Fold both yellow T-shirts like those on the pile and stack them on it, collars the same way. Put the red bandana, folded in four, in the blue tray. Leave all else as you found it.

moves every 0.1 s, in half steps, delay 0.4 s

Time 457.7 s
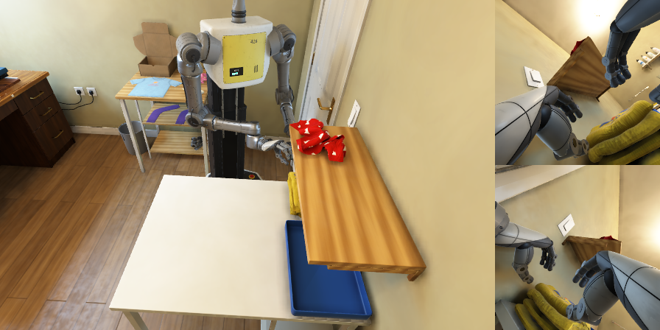C541 R560700496561542433529409469042t514521634i525580636m506580635r489581631e440688568 L592699494518541410492591540042t514478634i525420635m507420636r489419631e566684632

hold
R496496502 L498496500
R496488500e500488500 L498486500e500490500
R498474500e500474500 L498472502e500474500
R498458502e502460500 L498458502e500460500
R498448502e502454506 L498448502e496456500
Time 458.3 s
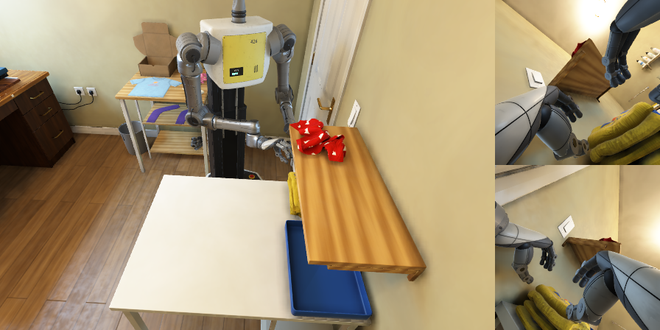C541 R560699497561542433529409469042t514521634i525580636m506580635r489581631e440688569 L592699495518541410492591540042t514478634i525420635m507420636r489419631e566683634

R498444502e502454508 L498444500e496456500
R498450500e502456504 L498450502e498458500
R498454500e502458502 L498454500e498458500
R498456500e500458500 L496458500e500458500
R498456502e500458498 L496458500e502458500
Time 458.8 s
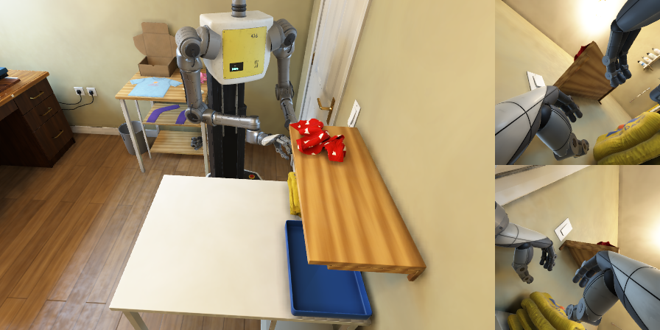C541 R560691497561542433529409469042t514521634i525580636m506580635r489581631e440681570 L592691495518540410492591540042t514478634i525420635m507420636r489419631e565677634

R498458502e498458498 L498458502e500458500
R496458502e500458498 L498456502e500458500
R496462502e498458494 L498462502e504458500
R498476502e497466488 L496476502e508462498
Re498484490
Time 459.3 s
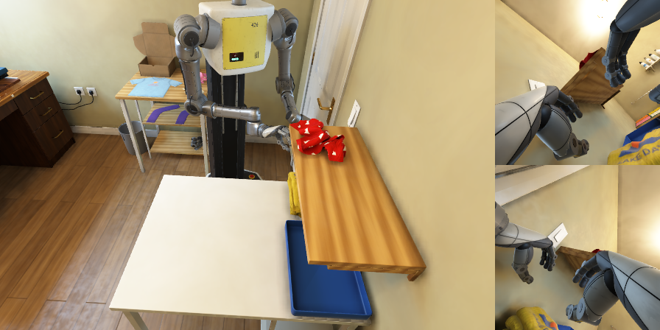C541 R560679497561542433529409469042t514521634i525580636m506580635r489581631e440669571 L592679495518541410492591540042t514478634i525420635m507420636r489419631e565665634

R498498500
hold
hold
L498496502
R492498502500498500500t500503500i500496500m500498500r500497500
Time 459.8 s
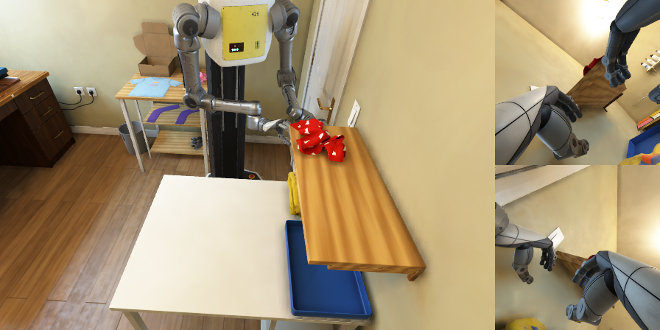C541 R560672497561542433529409469042t514521634i525580636m506580635r489581631e440661569 L592672496518541410492591540042t514478634i525420635m507420636r489419631e566656634

R484498501500494500500t501505500i500495500m500496500r500495500
R476496503502490502500i500495500m500496500
R472492507502488504500t501504500i500496500m500496500r500496500
R468492507502486504500t500501500i500498500m501500500r500497500
R464492506502484504500t501513497i499492498m500497499
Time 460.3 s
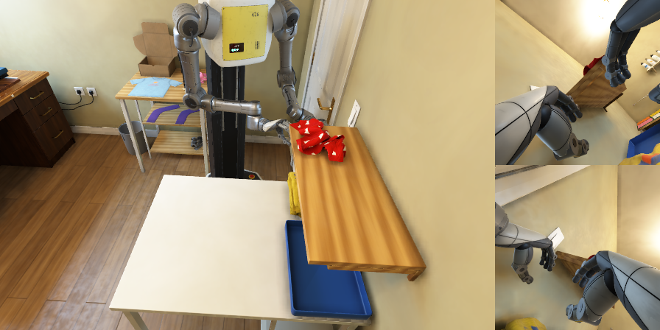C541 R560672497561542433529409469041t514522634i525579636m506580635r489580631e439661569 L592672495518541410492591540042t514478634i525420635m507420636r489419631e566656634

R462490504502482506500t500501500i500499500m500498500
R462484504502480506500t500506499i500496499
R460482506502478506500t501514496i499492498m500495499
R458480506504476506500t499497501i500502501m500501501
R460480506504474506500m500500501e491490520
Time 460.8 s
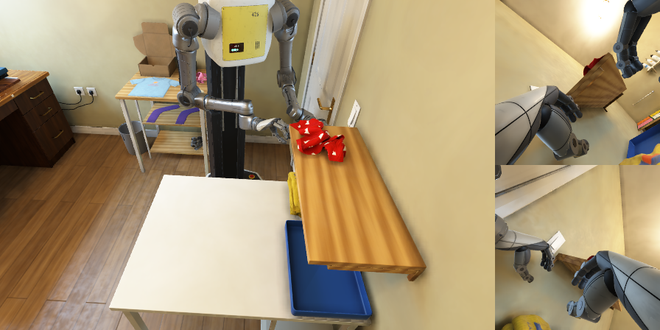C541 R553671498567546441535411471028t515529634i525572635m507575635r489574631e432659573 L592672496518540410492591540042t514478634i525420635m507420636r489419631e566656634

R460478504504474508500e465500484
R462476502504474508500e450506462
R464472500506472508500e444510449
R468470503504470510500e439510433
R472468503504470510500e439508421
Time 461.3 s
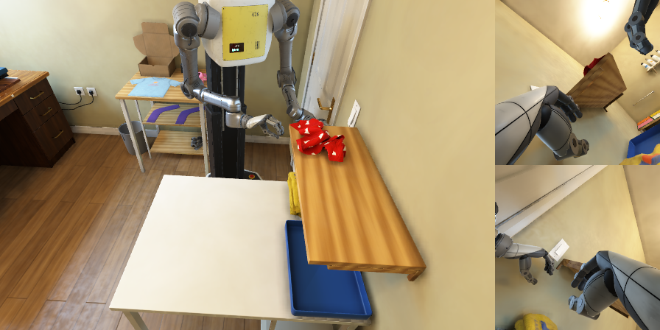C541 R544667500573551455545414476018t516536633i524568635m506572635r489573631e433655588 L592672496518540410492591540042t514478634i525420635m507420636r489419631e566656634

R476464501504470508500
R480462499506470508500
R484460497506468510500
R490460498504468510500
R496456498503474512500
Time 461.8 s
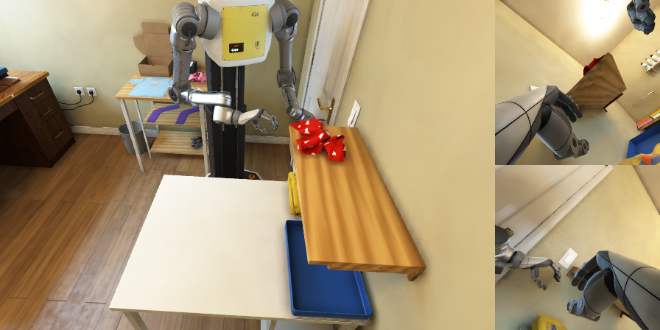C541 R535660502577559478558420488027t515529634i525572636m506572636r489573631e419657574 L592672495518541410492591540042t514478634i525420635m507420636r489419631e566656634

R502446494503488520500
R506446492501500522500
R506456492499504518500
R508466490499504514500e501494432
R507470488500504510500e427448345
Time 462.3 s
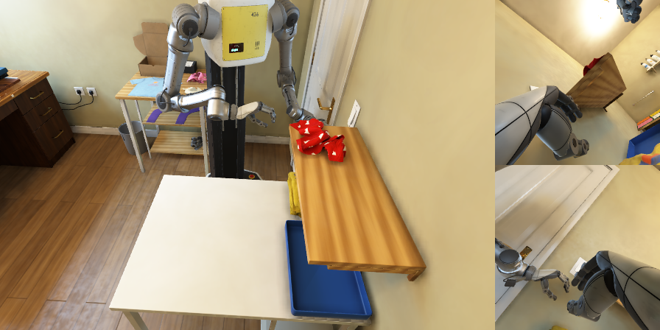C541 R532652502575566500566425501027t515529634i525572636m506572636r489573631e411657550 L592672495518541410492591540042t514478634i525420635m507420636r489419631e566656634

R500474490500502508500e391402293
R494474492502500508500e415386306
R498468490502500510500e458378324
R509454484501502516500e491350309
R515446475501504522500e517318305
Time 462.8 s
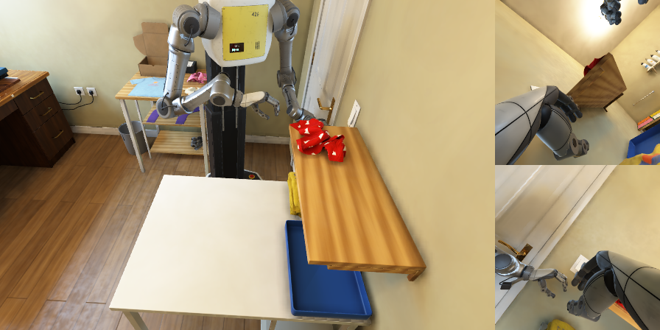C541 R534640499562578500578438500027t515529634i525572636m506572636r489573631e412655530 L592672496518540410492591540042t514478634i525420635m507420636r489419631e566656634

R520452467501504524500e539326342
R520466463501506526500e549364390
R522480467501506526500e555408426
R525488471503508524500e558436447
R531494473503508522500
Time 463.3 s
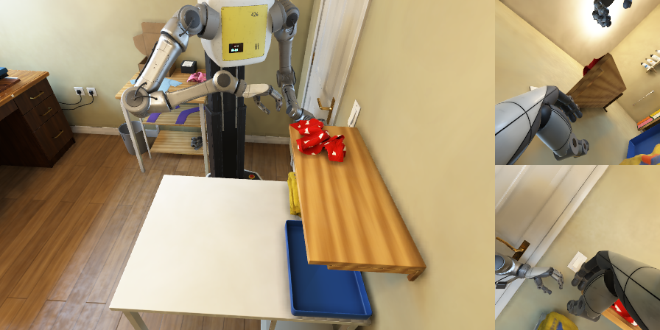C541 R534631494552586499586448498027t515529634i525572636m506572636r489573631e402620480 L592672495518541410493591540042t514478634i525420635m507420636r489419631e566656634

R535496472501508522500
R539498472501508522500
R541498472501508520500
R539500474501506518500
R535500476501506516500
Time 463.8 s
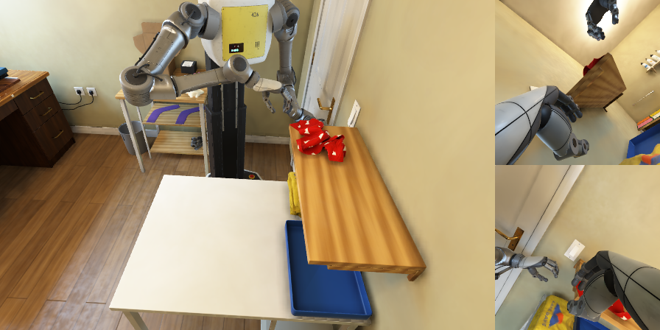C541 R540627485531595498595469491027t515529634i525572636m506572636r489573631e416596460 L592672495518541410493591540042t514478634i525420635m507420636r489419631e566656634

R533500479501506512500
R529500481501506512500
R525500483500504510500
R521498487500502508500
R512498495
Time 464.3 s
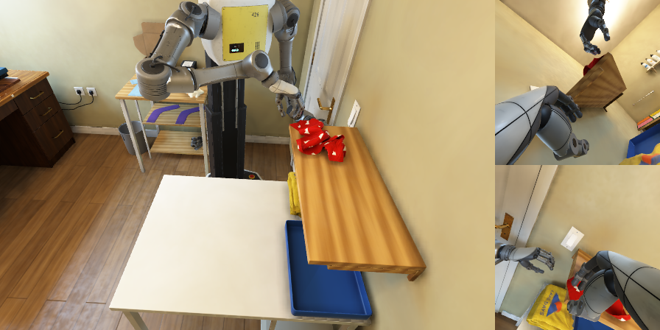C541 R549627477514599499598486485027t515529634i525572636m506572636r489573631e433586453 L592672495518541410492591540042t514478634i525420635m507420636r489419631e566656634

hold
hold
R498500502
R502504500
R506508500
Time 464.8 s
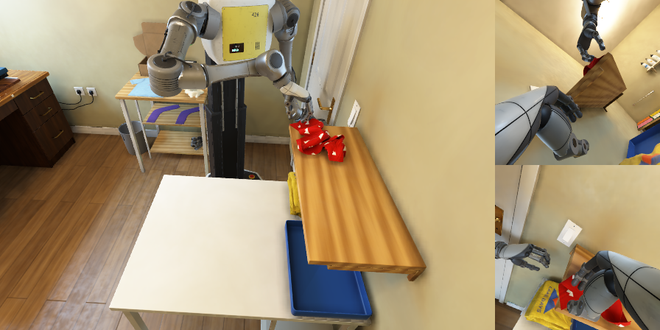C541 R555628473505600500598495482027t515529634i525572636m506572636r489573631e442582452 L592672495518541410492591540042t514478634i525420635m507420636r489419631e566656634

R508512500
R510514500498502500500
R506516500
R504518500
R500516500
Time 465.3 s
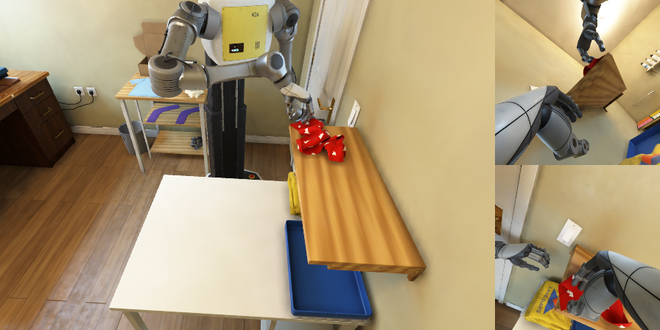C541 R556628473506600499598494482027t515529634i525572636m506572636r489573631e443583452 L592672495518541410492591540042t514478634i525420635m507420636r489419631e566656634

R500512500
hold
hold
R498500502m500501500
hold
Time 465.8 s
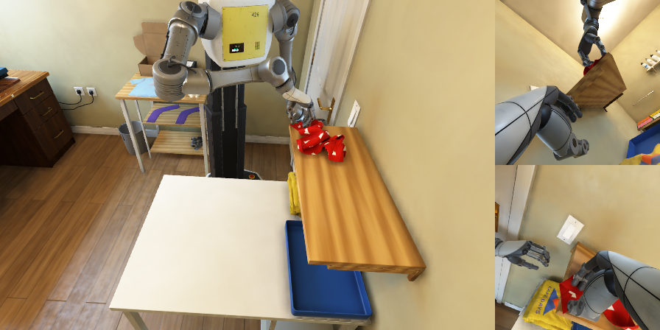C541 R558633472506600499598494481027t515529634i525572636m506572636r489573631e445587453 L592672495518541410492591540042t514478634i525420635m507420636r489419631e566656634

hold
R498502502
hold
hold
R500504502
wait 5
Rt501503500i500495500m500497500r500497500
Rt501505500i500493499m500495500r500496500
Ri500493499m500495500r500496500
R498504502500500500500t501505500i500494500m500495500r500496500
Rt501504500i500496500m500495500r500496500
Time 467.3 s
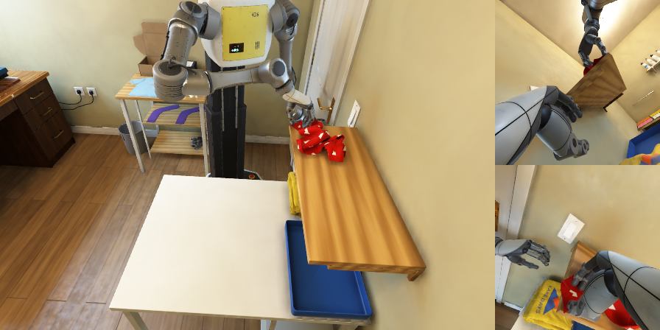C541 R558634472505600499598494481028t515529634i525572636m506573635r489573631e445587453 L592672495518541410492591540042t514478634i525420635m507420636r489419631e566656634

Rt501504500i500495500m500495500r500496500
Rt501504500i500494500m500495500r500496500
Rt501504500m500495500r500496500
Rt501505500i500494500m500495500r500496500
Rt501505500i500494499m500495500r500496500
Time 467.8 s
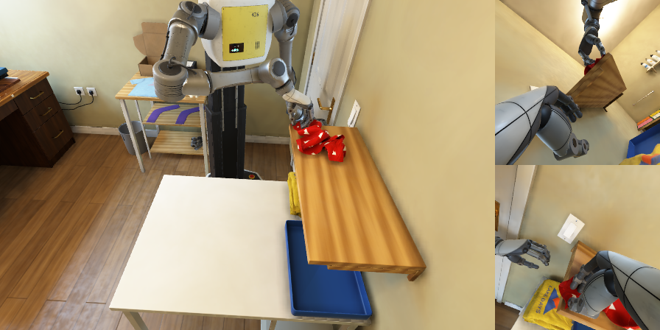C541 R558634472505600499598495481014t516534634i525563636m506566635r489567631e445587453 L592672495518541410492591540042t514478634i525420635m507420636r489419631e566656634

Rt501505500i500493498m500495500r500496500
Rt501505500i500496499m500495500r500495500
Rt501505500m500496501r500495500
Rt501506500m500496501r500495500
Rt501507499m500497500r500495500
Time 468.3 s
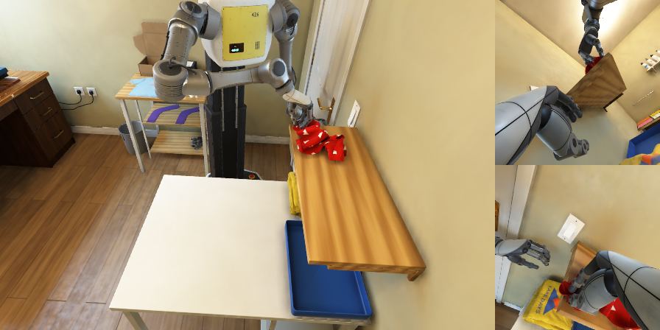C541 R558634472506600499598494481001t517540634i525555636m506558635r489561631e445587453 L592672495518541410492591540042t514478634i525420635m507420636r489419631e566656634

Rm500499500
Rt502520493i497490496m500495498
Rt504534484i494482491m499491495
Rt506541476i493476487m499488493
Rt506541477i492477488
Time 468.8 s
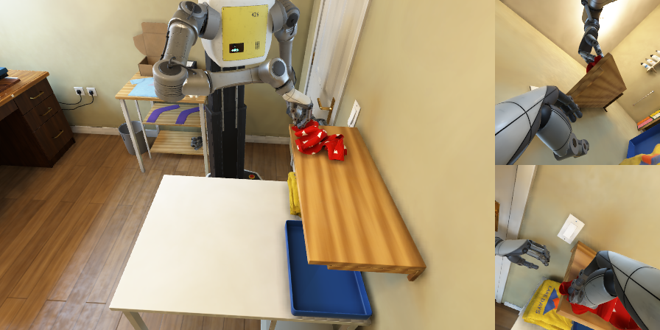C541 R558634472506600498598494481000t517542636i525553635m506552636r489554631e445587453 L592672495518540410492591540042t514478634i525420635m507420636r489419631e566656634

Rt505538478
Rt505535479m500497498
Rt504534479
R500504502t504534479
Rt504534479
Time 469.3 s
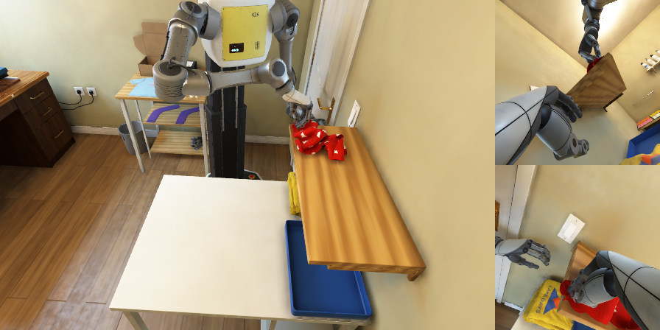C541 R558634472505600499598494481000t519550633i527555636m505544631r489552631e445587453 L592672495518541410492591540042t514478634i525420635m507420636r489419631e566656634

Rt504534479
Rt504534480
Rt504534480
Rt504534480
Rt504534479
Rt504534479
Rt504534479
Rt504534479
Rt504534479
Rt504534480
Rt504534480
Rt504534480
Rt504534479
Rt504534479
R500500502t504534479
R500494502t504534479
R498484502t504534480
R498474504t504534480
R496466506t504534480
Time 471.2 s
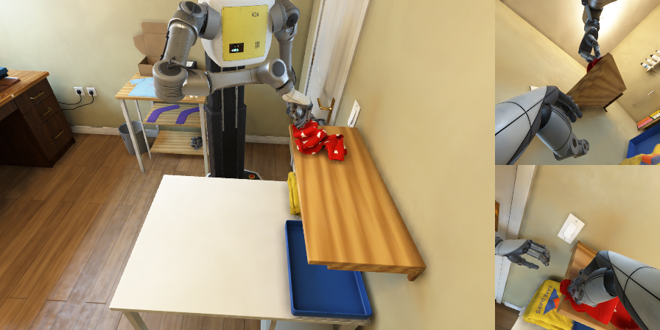C541 R558634472506600499598494481000t519551633i527555636m506542630r489552631e445587453 L592672495518541410492591540042t514478634i525420635m507420636r489419631e566656634

R494464506500500496500t504534480
R490464506498502494500t504534480
R488466507498502492500t499494501i497499499m501512505r500504500
R486466507498502490500
R484470507498502490500
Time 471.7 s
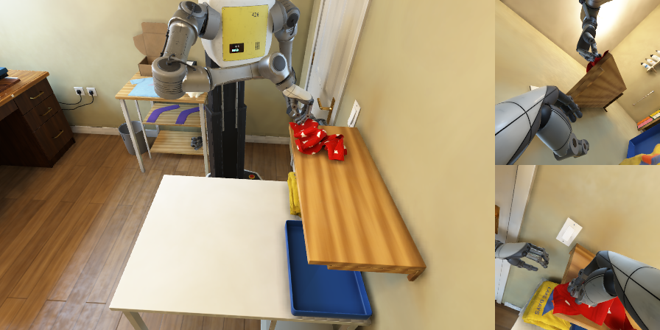C541 R558630472505600499598494481000t519552633i527555636m506542630r489552631e445584452 L592672495518541410492591540042t514478634i525420635m507420636r489419631e566656634

R484474507498504490500t501517493i496486494m500503501
R486480507498502492500t502521491i496484493m500501500
R490488506t502511496i498489496m500503502
Rt500500499i499494498m500506503
Rt499496500i500496499m500507504
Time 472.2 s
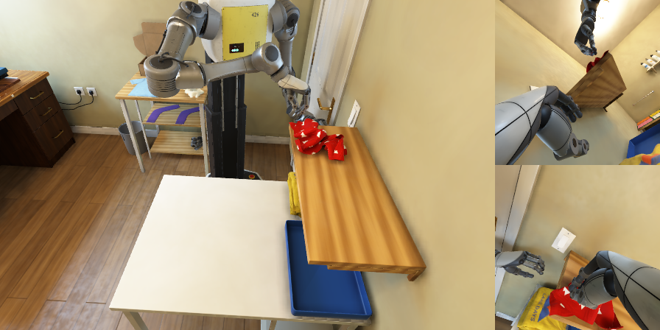C541 R555621474513599497597487479000t518549633i526558636m506547632r489555631e440583452 L592672495518541410492591540042t514478634i525420635m507420636r489419631e566656634

R500498502
Rt500499500
hold
R498498502t500499500i499497499
R490500500498500496500t499492501i500504500m500512503r500506501
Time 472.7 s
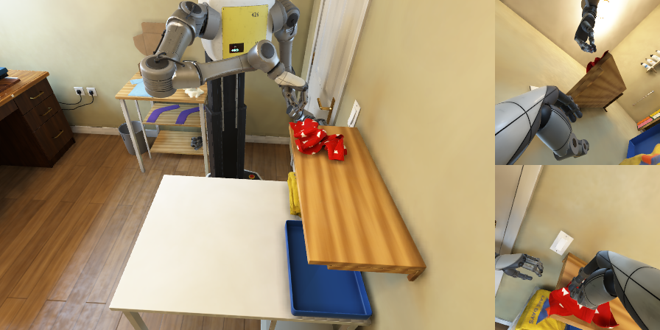C541 R553619474516599496596483479000t518549632i526558637m506549632r489556631e437583452 L592672495518541410492591540042t514478634i525420635m507420636r489419631e566656634

R482504495498500492500t496479502i500516501m500525505r500513501
R472508493499500488500t495471501i501521501m500527503r500524501
R468508493497498484500i500520500m500516500r500518499
R466512492497498482500i499511499m500510499r500512499
R468516493497496482500m500505499r500505499
R472520491497496480500t500499500i499501499
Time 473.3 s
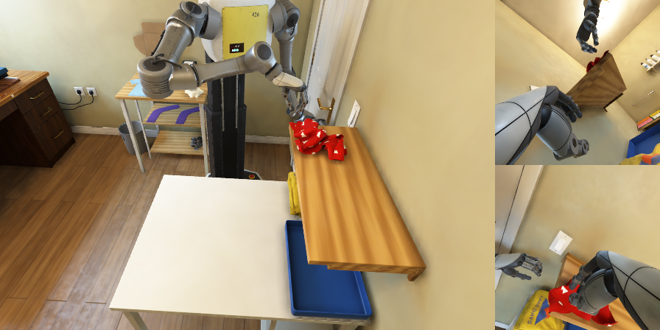C541 R552619473520598496596479479015t516536634i527567637m506567637r489565632e434585453 L592672495518541410492591540042t514478634i525420635m507420636r489419631e566656634

R476524491495498478500
R482528495495498476500t500501501
R488528497495496476500
R496530500495496476500i499499500m501500500
R502532502497496476500t500501500
